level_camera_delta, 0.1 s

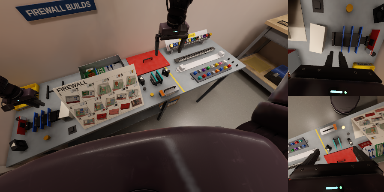R 124 320 440, 1 100 1, -99 1 -17, 110. L -606 533 238, 1 100 1, -92 1 -38, 17. Base. Camera 665, 1 87 49, 100 -1 0

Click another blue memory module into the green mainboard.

R505504506499500500500 L505499505500500500500 B478510524
